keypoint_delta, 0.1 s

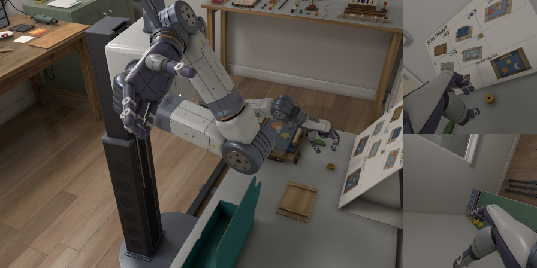R -71 296 499, 39 -5 -92, -77 53 -36, 96, tips 15 -12 123, 21 106 124, 4 106 125, -13 107 122, -28 104 102. L 429 874 1086, 33 93 -17, -93 35 11, 38, tips 15 -20 124, 24 -73 125, 6 -73 125, -10 -40 66, -22 -39 60. Base. Camera 940, -2 59 81, 100 3 0

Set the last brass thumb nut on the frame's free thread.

R500500501 L512503469507498497499501503t500500500i500500500m500500500r500500499l501500500 B500500500
